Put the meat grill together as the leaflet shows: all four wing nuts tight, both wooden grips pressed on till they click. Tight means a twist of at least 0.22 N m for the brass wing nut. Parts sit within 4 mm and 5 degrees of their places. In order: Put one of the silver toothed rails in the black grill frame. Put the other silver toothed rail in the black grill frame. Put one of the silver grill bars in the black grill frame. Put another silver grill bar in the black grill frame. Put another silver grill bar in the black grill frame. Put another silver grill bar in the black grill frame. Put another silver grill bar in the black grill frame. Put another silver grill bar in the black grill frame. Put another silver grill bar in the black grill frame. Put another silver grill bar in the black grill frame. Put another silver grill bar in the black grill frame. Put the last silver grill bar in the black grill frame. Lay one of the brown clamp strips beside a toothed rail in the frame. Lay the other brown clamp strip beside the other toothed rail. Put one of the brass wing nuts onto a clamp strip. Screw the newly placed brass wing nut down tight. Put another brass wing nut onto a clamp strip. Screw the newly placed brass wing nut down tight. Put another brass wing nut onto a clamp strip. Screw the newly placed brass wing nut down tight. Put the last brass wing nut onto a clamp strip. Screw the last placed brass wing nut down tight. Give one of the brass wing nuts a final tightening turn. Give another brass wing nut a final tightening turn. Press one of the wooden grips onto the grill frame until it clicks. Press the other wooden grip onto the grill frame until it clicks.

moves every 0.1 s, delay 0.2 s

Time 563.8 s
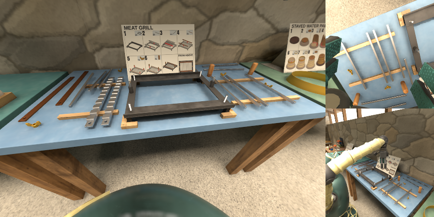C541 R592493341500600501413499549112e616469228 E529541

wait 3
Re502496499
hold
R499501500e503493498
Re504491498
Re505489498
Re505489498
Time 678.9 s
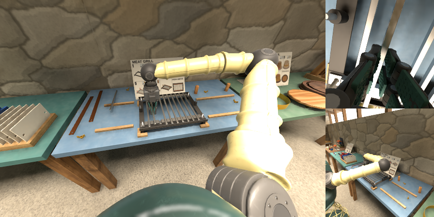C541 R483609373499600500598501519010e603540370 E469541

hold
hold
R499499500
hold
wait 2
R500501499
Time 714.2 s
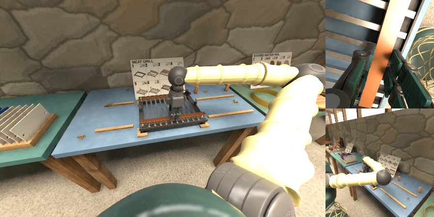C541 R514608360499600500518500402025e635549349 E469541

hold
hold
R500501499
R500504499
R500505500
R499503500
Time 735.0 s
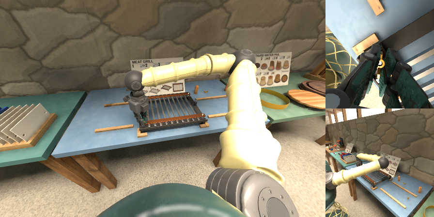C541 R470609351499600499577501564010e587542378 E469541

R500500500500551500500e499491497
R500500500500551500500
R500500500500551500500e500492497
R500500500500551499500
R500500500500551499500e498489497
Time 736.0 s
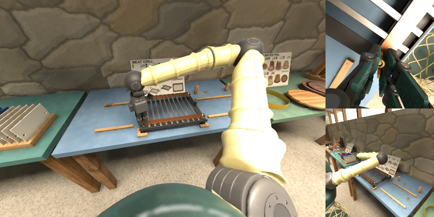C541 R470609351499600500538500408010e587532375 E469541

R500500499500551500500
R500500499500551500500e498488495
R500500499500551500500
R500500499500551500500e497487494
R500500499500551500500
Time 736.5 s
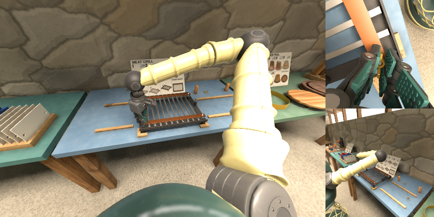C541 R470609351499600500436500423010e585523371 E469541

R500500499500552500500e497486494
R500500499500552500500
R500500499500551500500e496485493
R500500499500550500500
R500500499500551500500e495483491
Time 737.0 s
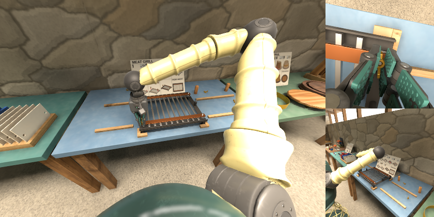C541 R470609351500600500401499511010e584515368 E469541

R500500499500552500500
R500500499500551500500e494482490
R500500499500549500500
R500500500500541500500
R500500500500522500500
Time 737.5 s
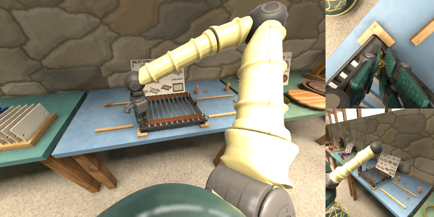C541 R470609351500600500454500589010e580505362 E469541

R500499500500507500500
hold
hold
R500499500500500500540
hold
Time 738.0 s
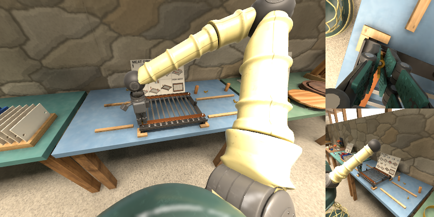C541 R470609351500600500472500596010e579502360 E469541

hold
hold
hold
hold
R499500499500493500500
R499500499500473500500
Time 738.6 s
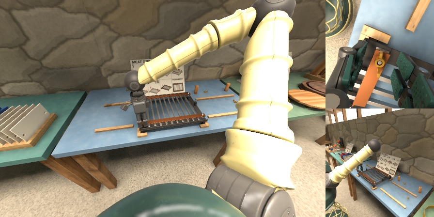C541 R470609351500600500472500596050e579502360 E469541

R500500500500456500500e507517510
R501501500500450500500e508522513
R500501500500450500500e507521512
R499500499500449500500
R499500499500449500500e504518509
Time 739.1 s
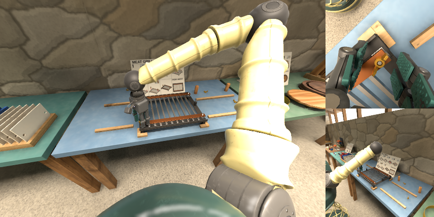C541 R470609351499600500419499558050e582510365 E469541

R500500500500449500500e505519510
R501500500500449500500e504519509
R500500499500449500500
R499500499500449500500e502513506
R499500500500449500500e502515507
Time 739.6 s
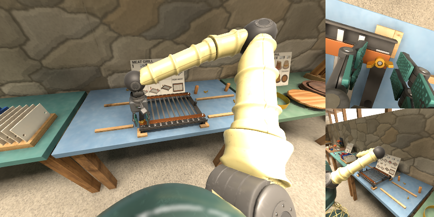C541 R470609351499600500404499473050e584518369 E469541

R500500500500449500500e502514506
R500500500500449500500e502514506
R500500499501449500500
R500500500500449500500e501513505
R500500500500449500500
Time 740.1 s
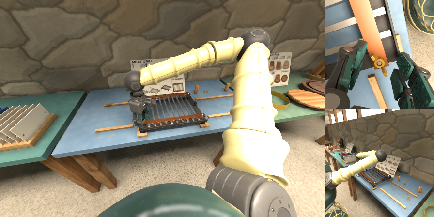C541 R470609351499600500479499402050e586527373 E469541

R500500500500449500500e501513505
R499500499500449500500
R499500500500449500500e501513505
R500500500500449500500
R500500500500449500500e501511504
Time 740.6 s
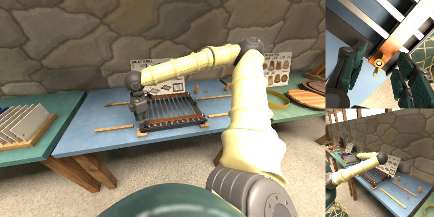C541 R470609351500600499570500428050e587534376 E469541

R500500499500449500500
R500500499500448500500e501510503
R500500500500449500500
R499500500500450500500e501510504
R499500499500449500500
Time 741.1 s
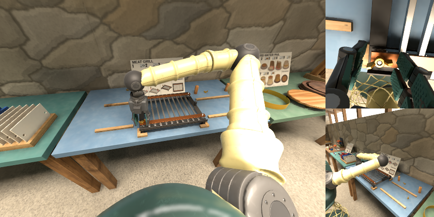C541 R470609351500600499598500519050e587539377 E469541

R500500499500448500500e500510503
R500500500500449500500
R500500500500450500500e501510503
R499500500500456500500
R500500500500475500500
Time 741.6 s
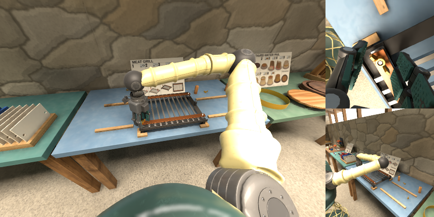C541 R470609351500600500547500588050e587543379 E469541

hold
hold
R499500499500500500500
R499500500500500500460
R500500500500500500460
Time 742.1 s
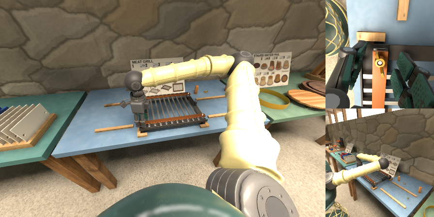C541 R470609351500600500508500600050e587545379 E469541

R500500500500500500460
R500500499500500500462
hold
hold
hold
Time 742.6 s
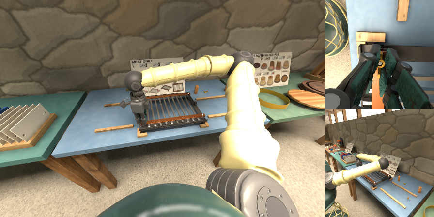C541 R470609351500600500507500600010e587545379 E469541

hold
R500499499500507500500
R500500499500527500500e500497499
R500500499500544500500
R500500499500551500500e500493498
R500500499500552500500
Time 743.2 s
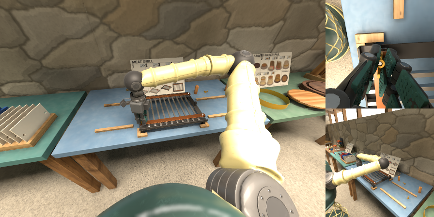C541 R470609351500600500525500597010e587544379 E469541

R500500499500552500500e500491497
R500500499500551500500
R500500499500551500500e500491497
R500500499500552500500
R500500499500551500500e499491497
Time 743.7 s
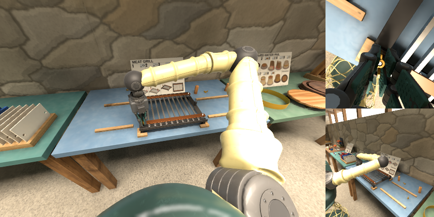C541 R470609351499600500597501523010e587538377 E469541

R500500499500552500500
R500500499500552500500e499490497
R500500499500551500500
R500500499500551500500e499490496
R500500499500551500500
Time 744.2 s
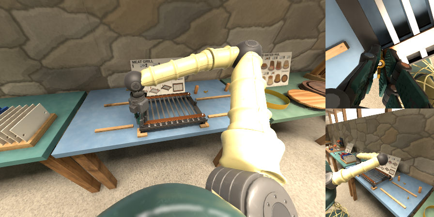C541 R470610351499600500572500430010e586532375 E469541

R500500499500552500500e499489496
R500500499500552500500
R500500499500552500500e498488495
R500500499500551500500
R500500499500552500500e498488495
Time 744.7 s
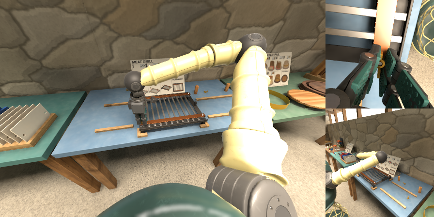C541 R470610351500600500481500402010e586526372 E469541

R500500499500552500500
R500500499500552500500e498486494
R500500499500551500500
R500500499500551500500e497485493
R500500499500551500500
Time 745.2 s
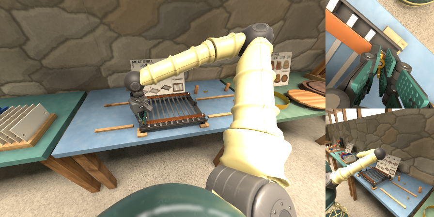C541 R470610351500600500407500463010e584518369 E469541

R500500499500552500500e496484492
R500500499500552500500
R500500499500552500500e495482490
R500500499500547500500
R500500499500534500500e496488493
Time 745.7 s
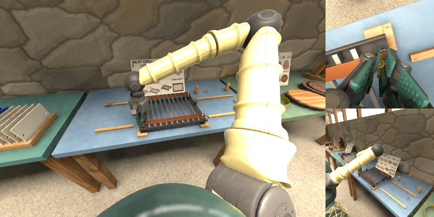C541 R470610351500600500418500557010e581509364 E469541

R500500499500521500500
R500500499500517500500
R500500499500516500500e497494497
R499500499500516500500e496490494
R499500499500515500500e485469480
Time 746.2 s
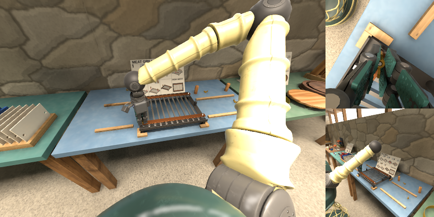C541 R470610351500600500459500591010e580503361 E469541

R500500499500509500500e486470480
hold
hold
R500499499500500500540
hold
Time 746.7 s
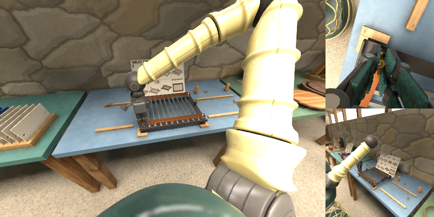C541 R470610351499600500476500597010e576494355 E469541

hold
hold
R499498500
R499487500
R500474500
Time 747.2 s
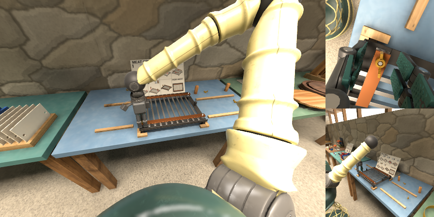C541 R470610351499600500476500597050e575494355 E469541

R500460499e515493487
R499452501e517493486
R496451507e512493487
R492453515500500499490e505493491
R486463528501500500500e494495498
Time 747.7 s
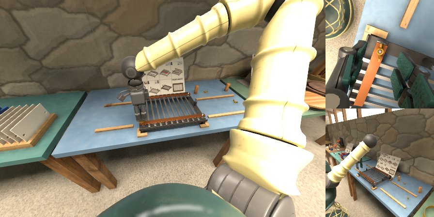C541 R469590352499600500476499597050e583490348 E469541

R481476539e485498505
R478489545501500500500e478502511
R477497548502500500500e475504513
R477500548503500500500e474505514
R477500549503500500500e473506514
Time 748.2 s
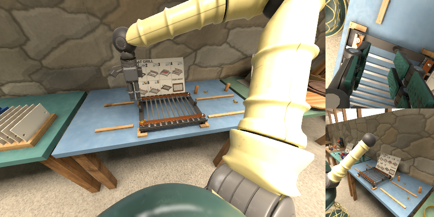C541 R462576368499600501476499597040e578489349 E469541

R478501548e473507514
R477501548503500501500e472508514
R477500549e472509513
R477500549503499501500e470510514
R477501548503496500500e470512514
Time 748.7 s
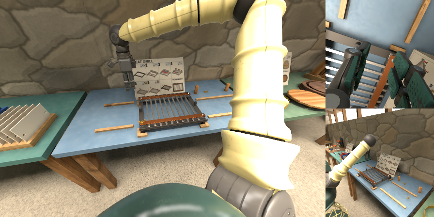C541 R448575397498600505476495597040e559494359 E469541

R477501548503493500500e469515515
R477502548503488500500e469518515
R478501549504483499500e469520515
R477501549504479499500e467523516
R477501549503475498500e466525515
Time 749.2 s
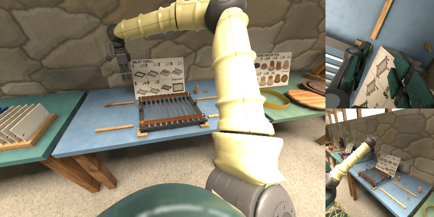C541 R437575421498600507465492594040e546501366 E469541

R477501549503473498500e463527514
R477503548504473498500e461529512
R478510546504474497500e459531510
R479518542504477497500e460533509
R484528532503482498500
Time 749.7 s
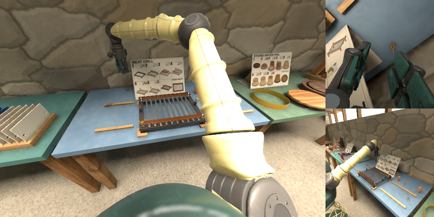C541 R423575450497599511424490564040e520519375 E469541

R490536521502488499500
R496541511502494500500
R498544504502497500500e503517508
R499544501e505517508
R500542500e504516507
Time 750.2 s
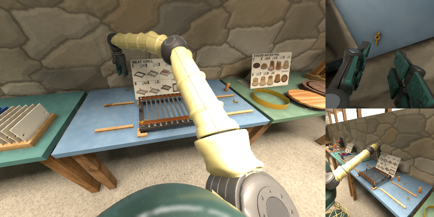C541 R417594463497599513410491543040e512533379 E469541

R500536499e503513505
R500526500e501511504
R500513500
R500504499
hold
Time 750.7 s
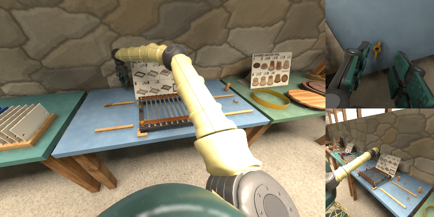C541 R417613464497599514410491542040e512539381 E469541

hold
R500510501499500494500
R500520501498499489500
R498525501499499491500
R500523502
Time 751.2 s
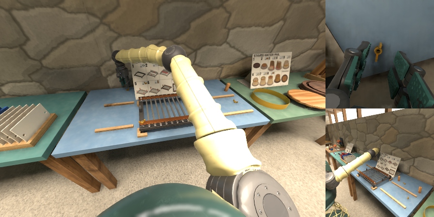C541 R417616464502599513409496542040e506542381 E469541

R502516501
R501510501
R500504500
hold
hold
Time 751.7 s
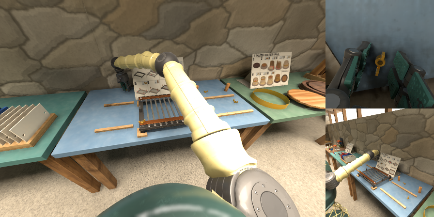C541 R417625465507599512409502542040e503546381 E469541

R500501500500500500460
hold
hold
hold
hold
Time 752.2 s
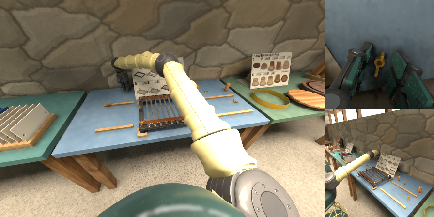C541 R417625465507599512409501542013e504546381 E469541

hold
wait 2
R499486499e501496500
R498471497500499500500e502489498
R498456494500498500500e502481496
R498451491499495499500
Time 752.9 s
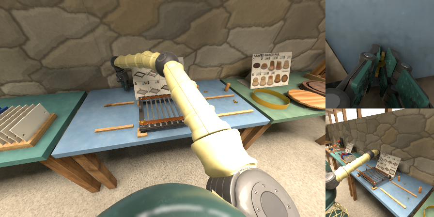C541 R417619464507599512409501541011e504544380 E469541

R501453486498486498500
R504463479497477497500
R507478477497471497500e523482500
R508492477496469497500e525490503
R508500478496468496500e523493503
